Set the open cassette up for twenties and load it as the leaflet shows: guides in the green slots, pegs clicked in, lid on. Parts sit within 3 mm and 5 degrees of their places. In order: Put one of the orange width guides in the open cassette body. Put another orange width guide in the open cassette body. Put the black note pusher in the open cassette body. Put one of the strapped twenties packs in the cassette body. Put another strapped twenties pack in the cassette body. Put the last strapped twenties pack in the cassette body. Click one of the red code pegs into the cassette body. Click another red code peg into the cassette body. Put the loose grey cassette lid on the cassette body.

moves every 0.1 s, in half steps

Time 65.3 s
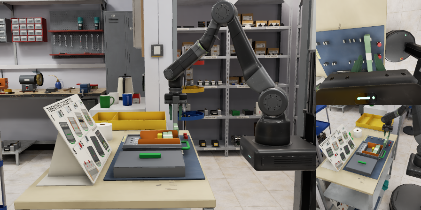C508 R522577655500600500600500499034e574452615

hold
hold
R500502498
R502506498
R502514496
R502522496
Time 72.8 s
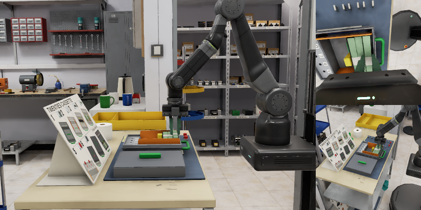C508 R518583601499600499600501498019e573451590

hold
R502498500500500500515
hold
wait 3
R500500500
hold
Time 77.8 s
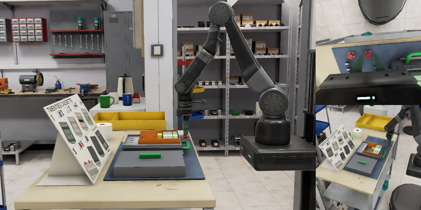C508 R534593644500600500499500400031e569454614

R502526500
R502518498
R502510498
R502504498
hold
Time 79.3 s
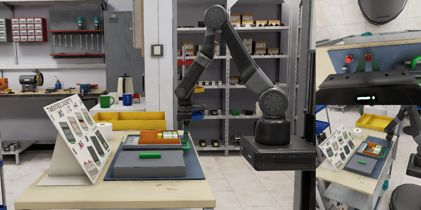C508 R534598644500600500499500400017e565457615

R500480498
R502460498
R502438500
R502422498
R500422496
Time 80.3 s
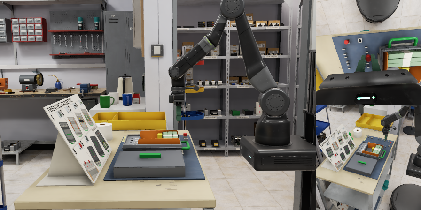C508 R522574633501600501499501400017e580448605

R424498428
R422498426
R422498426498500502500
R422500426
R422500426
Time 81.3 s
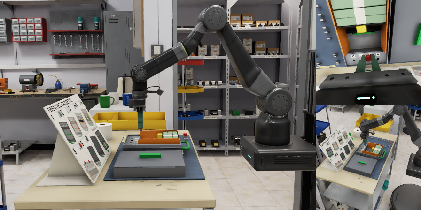C508 R478574593500600500499500400017e556462587

R440508444
R456516460
R474524474
R488530488
R496530496
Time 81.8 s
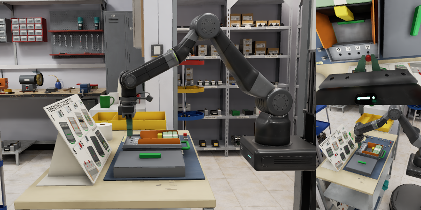C508 R470580585500600500499500400017e547470582

R500526500
R502518500
R502510502
R502504502
hold
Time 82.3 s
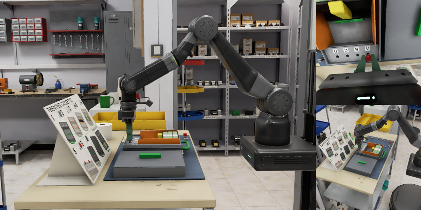C508 R469584585500600500499500400017e545472582

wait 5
R502498502
hold
hold
hold
hold
R504498500
R504502500
R504504502
R502508502
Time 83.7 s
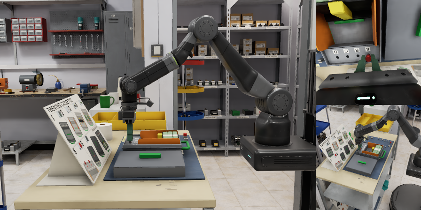C508 R470585585500600500499500400017e545472582

R502512500
R502510500
R502506500
hold
hold
hold
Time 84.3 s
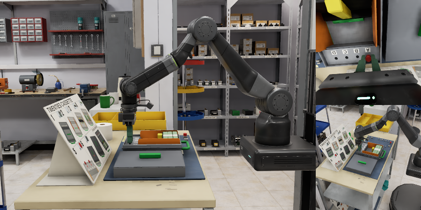C508 R470587585500600500499500400017e544473581

R502508500
R502516500
R502518500
R502520500
hold
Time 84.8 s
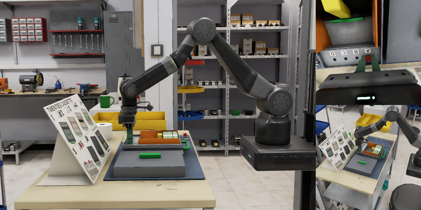C508 R470589585500600500499500400017e543474581

hold
R504506500
R504502500
R502498500
R502496500
R502494500
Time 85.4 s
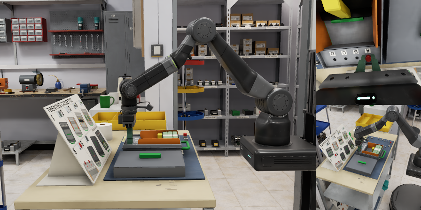C508 R470589585500600500499500400017e544474581

hold
hold
R502498500
hold
hold
hold
R502498500500500500515
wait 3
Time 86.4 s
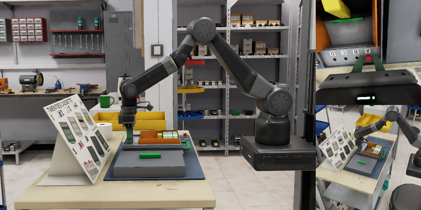C508 R470589585500600500499500400032e544474581

hold
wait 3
R502494502
R502486502
R502472500
R504460502
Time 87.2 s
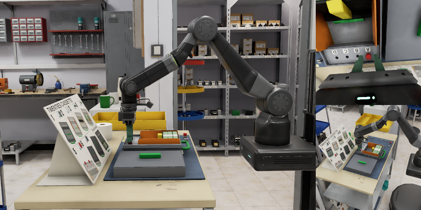C508 R470585585500600500499500400032e545473582

R512456510
R520458522
R536468540
R552480558
R564490572
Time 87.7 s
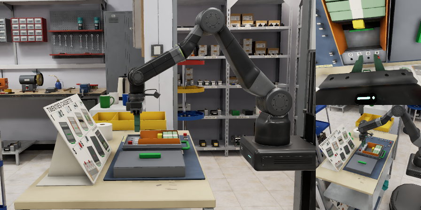C508 R477577594500600500499500400032e553464586

R568494578
R572498580
R572500582
R572498582
R572498580
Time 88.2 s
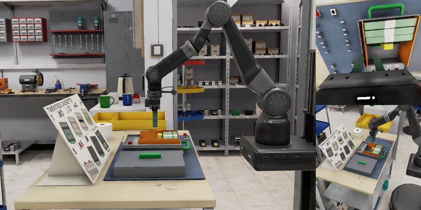C508 R498576618500600499499499400032e563456597

R572498580
R572498580
R572500580
R572500580
R572498580
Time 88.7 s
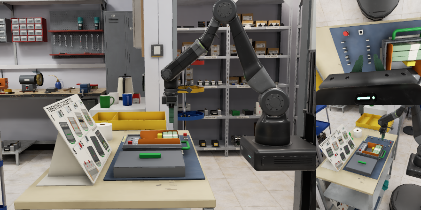C508 R517576640500600499499499400032e573451607

R570498578
R564502572
R558508564
R546518550
R530528534
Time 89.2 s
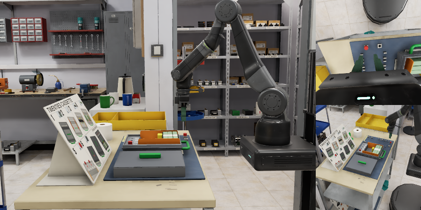C508 R532579658500600499499499400032e578450617

R516532516
R508532506
R504526500
R502518498
R502510498
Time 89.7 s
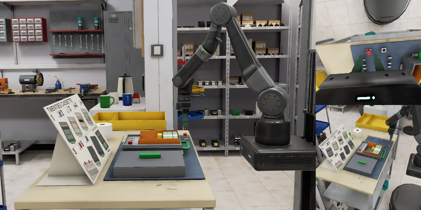C508 R534587659500600500499500400032e574454620

R500504498
hold
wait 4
R502498498
R502498496
hold
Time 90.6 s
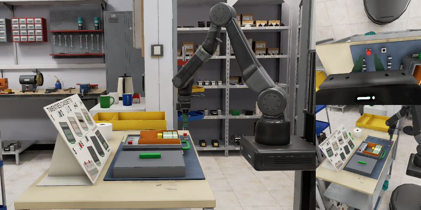C508 R534587659500600500499500400032e573454621

hold
hold
R502502498
R502508498
R502520498500502500500
R502530496
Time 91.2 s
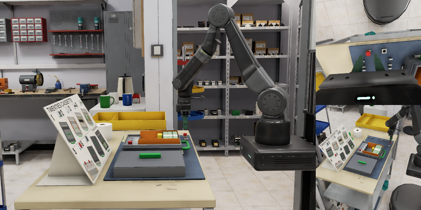C508 R534590659500600500498500400032e572455621

R502534498
R502532498
R502526498
R500518498
R500510500
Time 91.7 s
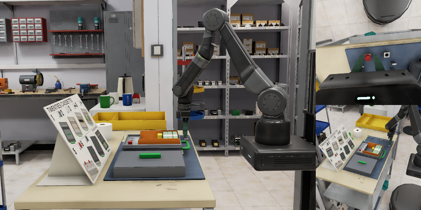C508 R534598659500600500498500400032e566459624

hold
hold
R502498498
hold
hold
R502498498500500500468
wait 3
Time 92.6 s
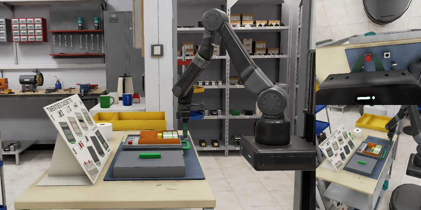C508 R534598659500600500498500400021e566459624

hold
hold
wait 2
R502492498
R502482498
R502460498
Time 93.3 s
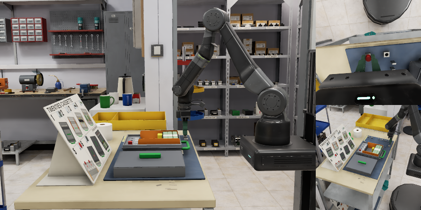C508 R534596659500600500498500400017e567458624

R502438500
R502424498
R500422496
R490432488
R478450480
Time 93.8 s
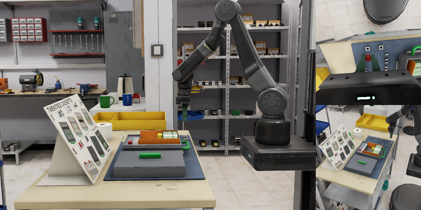C508 R533578658500600500498500400017e579450617

R458472462
R440488446
R426496436
R422500430
R420500428
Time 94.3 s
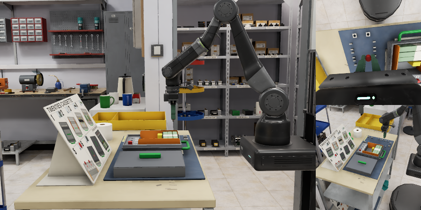C508 R516574643501600500498500400017e573451609

R420498428500498502500
R422498430
R422498430
R420498430
R420500428
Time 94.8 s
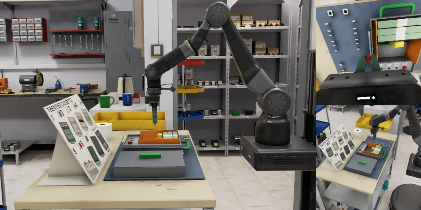C508 R493574624500600500499500400017e562457601

R422500430
R424500432
R432502440
R442506448
R460516462
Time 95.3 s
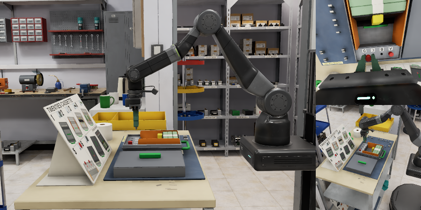C508 R473575606500600500499500400017e550466592

R476526476
R488530490
R496530496
R500524498
R502518500
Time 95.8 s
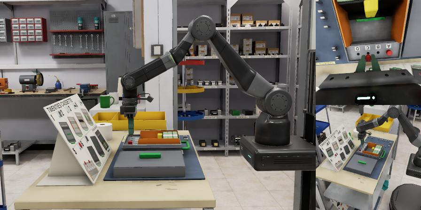C508 R470583603500600500499500400017e545471591

hold
R502504502
hold
R502500500
hold
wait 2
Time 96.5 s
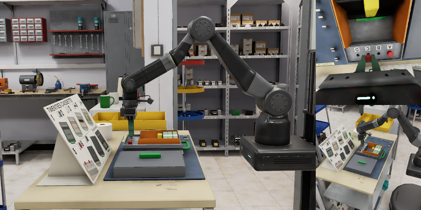C508 R470584603500600500499500400017e545472591

hold
R502502500
R504504500
R504508500
R502510500
R502510500
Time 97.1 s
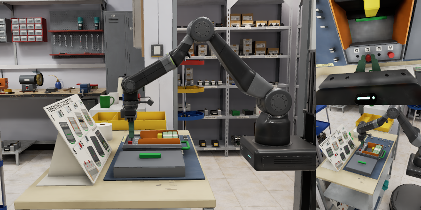C508 R470586603500600500499500400017e544472591

R502506500
hold
R502502500
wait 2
R502508500
R502516500
